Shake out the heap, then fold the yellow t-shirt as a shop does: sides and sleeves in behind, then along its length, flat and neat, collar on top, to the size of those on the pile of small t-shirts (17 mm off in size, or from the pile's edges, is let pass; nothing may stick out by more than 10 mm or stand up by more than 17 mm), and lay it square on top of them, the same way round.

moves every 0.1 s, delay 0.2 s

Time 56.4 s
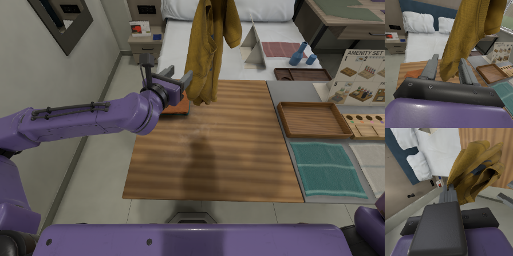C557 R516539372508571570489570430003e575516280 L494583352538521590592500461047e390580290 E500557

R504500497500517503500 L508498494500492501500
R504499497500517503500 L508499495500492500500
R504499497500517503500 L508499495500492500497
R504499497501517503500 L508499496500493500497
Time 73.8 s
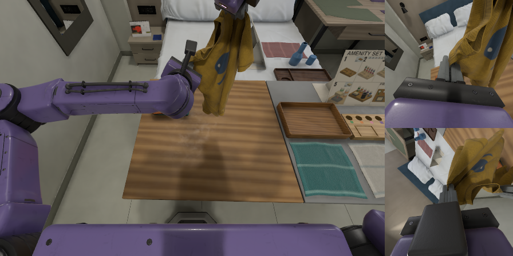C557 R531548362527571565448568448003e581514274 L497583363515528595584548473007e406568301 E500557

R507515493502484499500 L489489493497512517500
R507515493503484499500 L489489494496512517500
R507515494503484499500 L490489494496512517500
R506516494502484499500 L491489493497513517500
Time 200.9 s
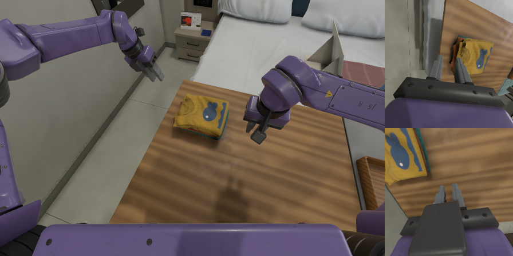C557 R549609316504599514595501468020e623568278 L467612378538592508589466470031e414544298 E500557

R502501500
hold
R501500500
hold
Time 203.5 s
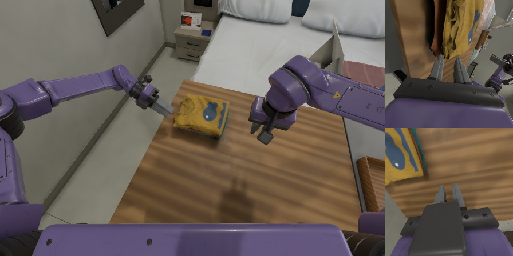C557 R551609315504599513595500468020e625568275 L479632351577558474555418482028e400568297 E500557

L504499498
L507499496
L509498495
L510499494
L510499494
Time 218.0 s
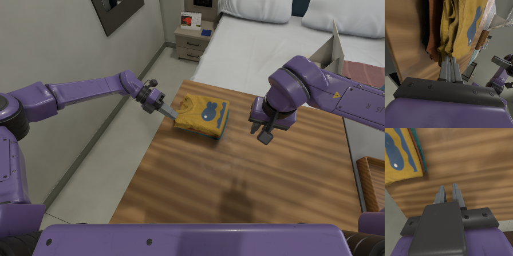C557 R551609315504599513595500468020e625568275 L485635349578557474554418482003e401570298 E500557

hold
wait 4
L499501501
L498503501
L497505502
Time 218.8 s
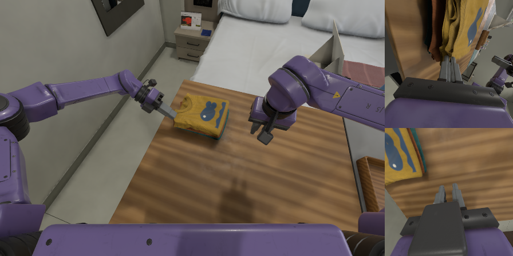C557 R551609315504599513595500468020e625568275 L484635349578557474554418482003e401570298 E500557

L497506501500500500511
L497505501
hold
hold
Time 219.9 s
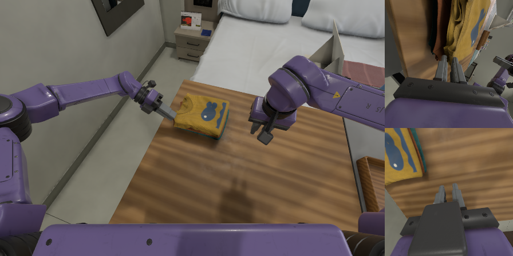C557 R551609315504599513595500468020e625568275 L482637350578557474554418482014e401571298 E500557

L482491517500494501500
L488490521500491501500
L496492526500489501500
L503493531500487502504
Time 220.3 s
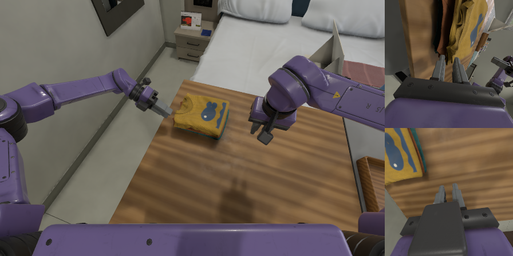C557 R551609315504599513595500468020e625568275 L477635353578558476555418483022e399570297 E500557

L508496535501487502500e510506507
L511497537501487502500e513508508
L513499535501487502500e515508510
L515500532500488502500e517506510
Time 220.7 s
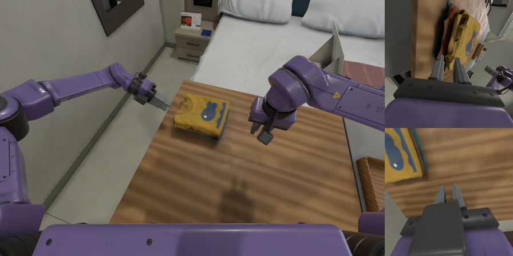C557 R551609315504599513595500468020e625568275 L477633362580559486558419491026e401570298 E500557

L518500529500488502500
L520500525500489502503
L518500520501491501500e512506507
Re500501500 L514500515501493501500e509508504
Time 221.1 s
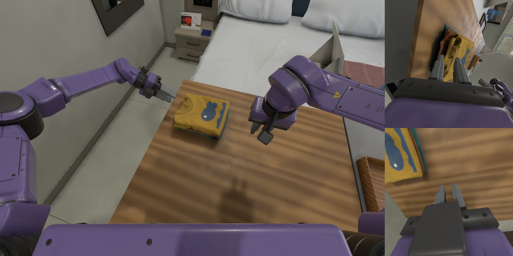C557 R551609315504599513595500468020e625568275 L481633373579561497561421498026e406573301 E500557

L509500509
hold
hold
hold
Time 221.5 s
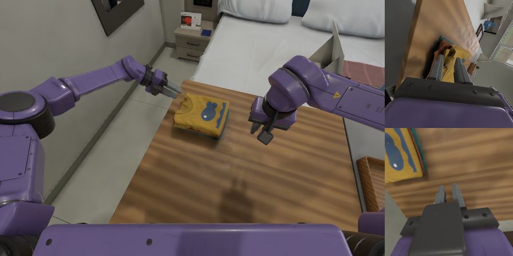C557 R551609315504599513595500468020e625568275 L486633378578562504562421503029e410574303 E500557

hold
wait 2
L501501501500501499500
L502501501500502499497
L505502501500503498500
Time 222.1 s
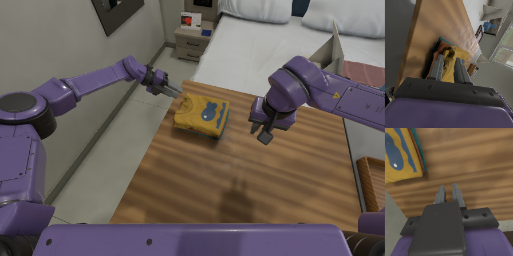C557 R551609315504599513595500468020e625568275 L487633379578562505562421503029e410575303 E500557

L507502501500504498500
L509502501500505498500
L510502501500505497500
L511502501500505497500
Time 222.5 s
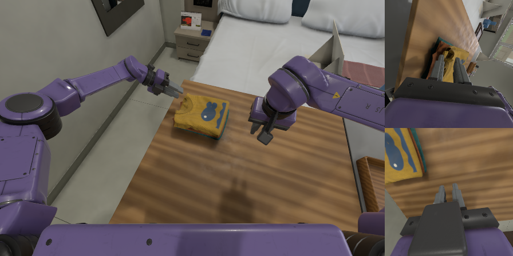C557 R551609315504599513595500468020e625568275 L488634379580560502560420501026e412576304 E500557

L511502500500505497500
L512502500
L513502500
L515502500
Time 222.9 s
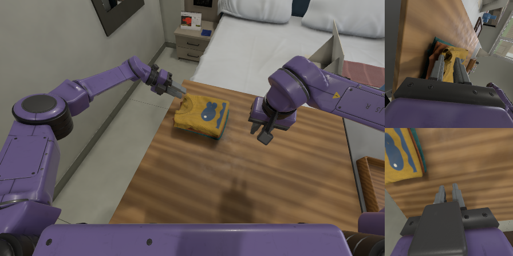C557 R551609315504599513595500468020e625568275 L492634379581558497558418498026e417579306 E500557

L515502499
L514502499
L510501499
L506501499
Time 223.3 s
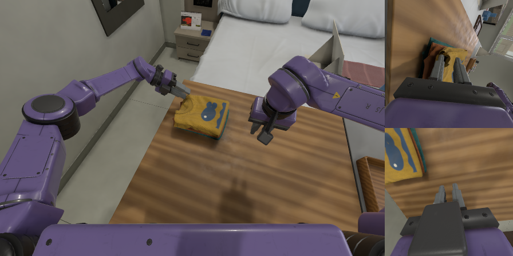C557 R551609315504599513595500468020e625568275 L496635379582557496557418497026e420580307 E500557

hold
hold
hold
hold
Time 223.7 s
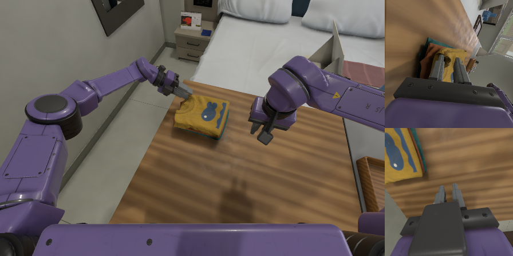C557 R551609315504599513595500468020e625568275 L498635379582557497557418497026e421580307 E500557

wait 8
L501500500500500505500
L502500500500500510503
L503500500500500516500
L503501499501501519500
L503501500501500520500
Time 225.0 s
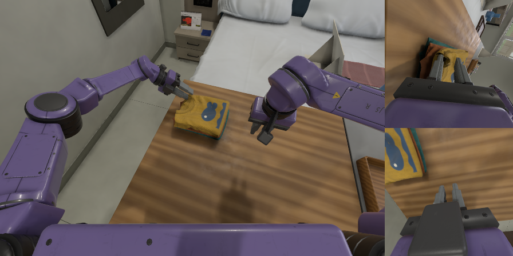C557 R551609315504599513595500468020e625568275 L499636379578562496562422497029e422579307 E500557

L503502500501500519500
L502502500501500516500
L501503500501500511497
L500504500
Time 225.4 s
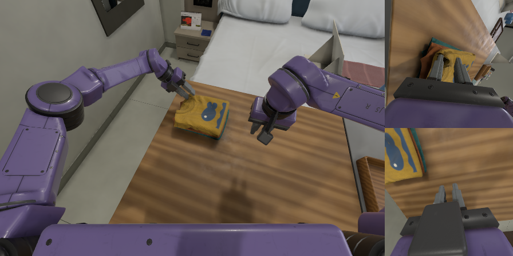C557 R551609315504599513595500468020e625568275 L500636379564577497577436497029e427572309 E500557

L499504500500500503496
L498503499
L498501499500500501495
hold
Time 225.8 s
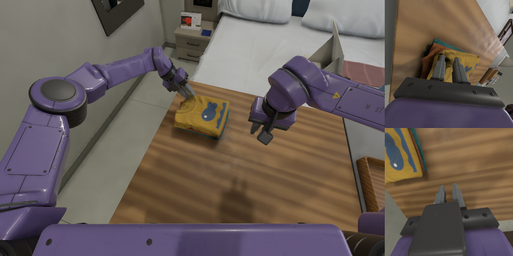C557 R551609315504599513595500468020e625568275 L500637379557582497582442496021e430570309 E500557

L499499499500500500495
L498499499
L498499500500500500494
L498499500500500500494
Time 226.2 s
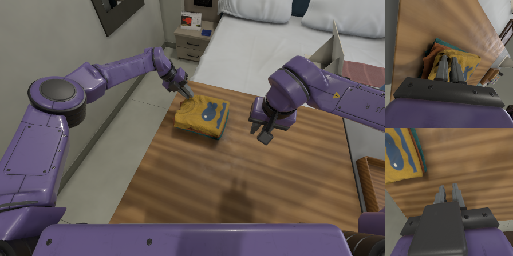C557 R551609315504599513595500468020e625568275 L499637379557582497582443496011e430570309 E500557

L498500500
hold
hold
hold
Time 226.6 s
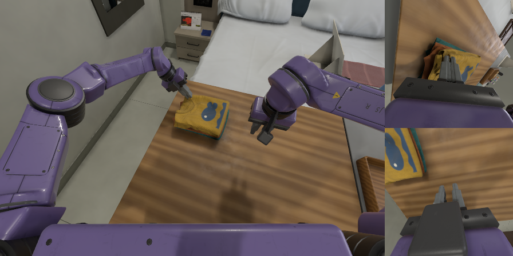C557 R551609315504599513595500468020e625568275 L499637379557582497582443496003e429570309 E500557

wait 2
L499499500500500499500
L498498501500500497500
L496496502500500495500
L493496503500500493500
L492496504500500492500
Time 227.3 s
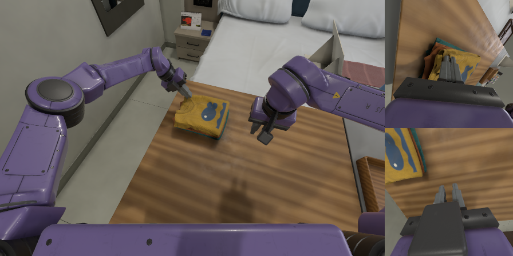C557 R551609315504599513595500468020e625568275 L498637379558581497581442496003e429570309 E500557

L492497504500500491500
L492497504499500491500
L492499504499500491500
L492499504499500490500
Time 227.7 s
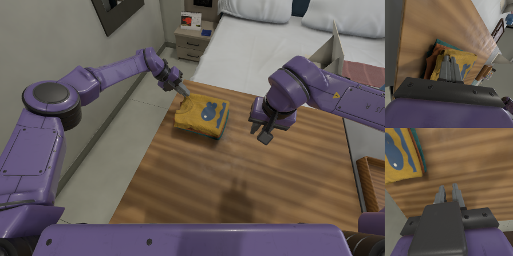C557 R551609315504599513595500468020e625568275 L496636380565576497576435496003e426572308 E500557

L492500504500500490500
L492500504500500490500
L492501504500500491500
L494501503500500493500
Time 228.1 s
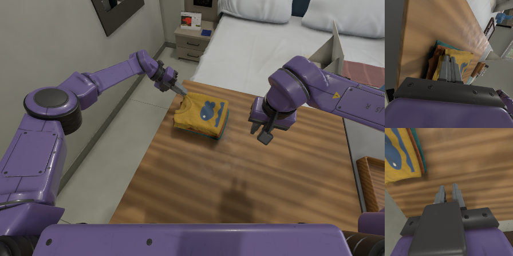C557 R551609315504599513595500468020e625568275 L493635381573568496568427497003e424576308 E500557

L495502503500500494500
hold
hold
hold
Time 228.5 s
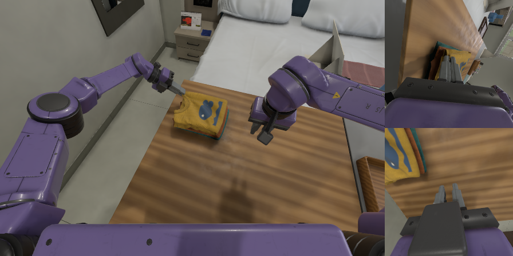C557 R551609315504599513595500468020e625568275 L491636382578562496562422497003e423579307 E500557

hold
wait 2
R500500501500502500503
R501500503500505500505
R501500505500508501500
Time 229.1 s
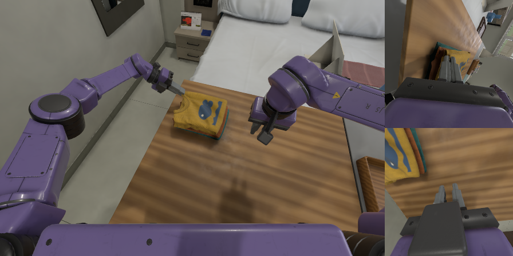C557 R551609315504599513595500468020e625568275 L491636383579561496561421497003e423580307 E500557

R501500507500510501505
R501501509499513501500
R501501511499516501505
R500502513499519502500
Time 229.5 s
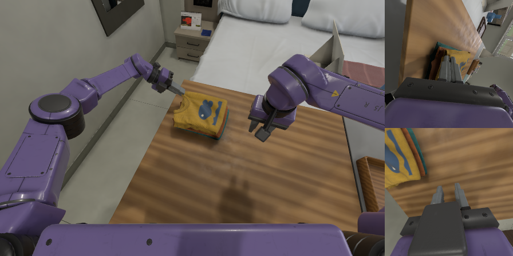C557 R551609317505599512592500462030e624569276 L491636383579561496561421497003e423580307 E500557

R498503515500521502506
R497503516500522502500
R496504517499523502506
R494504517499523502500
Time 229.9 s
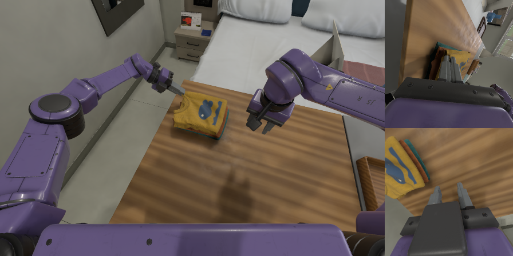C557 R552610320505599510583501445041e623569278 L491636383579562496561421497003e423580307 E500557

R493505517499523502506
R491506517499523502500
R490507518499523502505
R489508518499523502500
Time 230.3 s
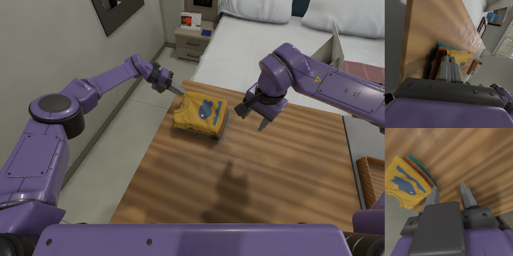C557 R550611326505600508566502425053e620570282 L491636383579562496561421497003e423580307 E500557

R488508518500523502506
R487509518500523502500e485511516
R486510519500524502506
R485511519499524502500
